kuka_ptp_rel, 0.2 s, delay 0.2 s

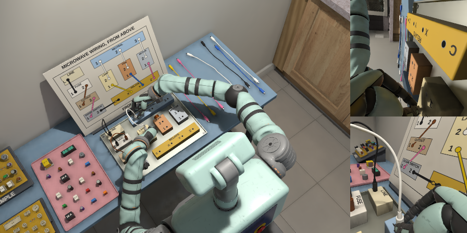R joints 71 34 -60 64 125 -50 12, 591 8 53, -33 56 -76, 82 57 7, 0, tips 16 32 104, 13 49 105, 5 38 52. L joints 31 15 -25 115 52 -79 -27, 501 15 51, 66 -5 -75, -10 98 -15, 0, tips 12 -37 102, 14 -47 104, 5 -38 52. Torso joints 235. Base. Camera -101 201 1289, 42 -23 -88, -58 -81 -6

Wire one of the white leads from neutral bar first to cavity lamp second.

R: SET_index({index_x -0.6, index_y 1.0, index_z 1.3})
L: PTP_REL {A1 -0.10, A2 0.03, A3 -0.03, A4 0.03, A5 -0.05, A6 0.09, A7 -0.07}
L: SET_thumb({thumb_x -0.6, thumb_y 2.8, thumb_z 2.1})
L: SET_index({index_x -0.4, index_y -2.2, index_z 1.6})
L: SET_middle({middle_x 0.0, middle_y 0.0, middle_z 1.0})
